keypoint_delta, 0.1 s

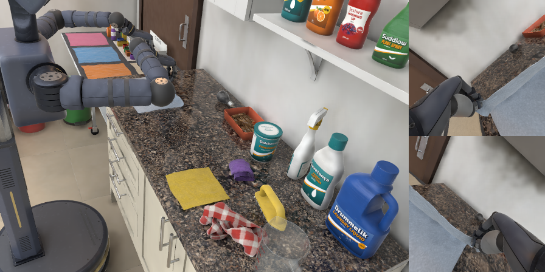R -85 635 1367, 21 96 16, 80 -26 55, 0, tips 14 40 125, 21 50 126, 4 49 125, -13 47 122, -28 49 109. L -204 636 1622, 25 96 9, -91 27 -33, 0, tips 16 -45 124, 23 -52 126, 2 -46 125, -13 -47 122, -28 -49 110. Base. Camera 1509, 7 56 82, 99 -12 0

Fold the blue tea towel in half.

R476513485509499503509497503t505537480i498479490m501491495r500500500l500500500 L473513491508499501508497502t504468482i496522490m503509495r500500500l500500500 B500500500
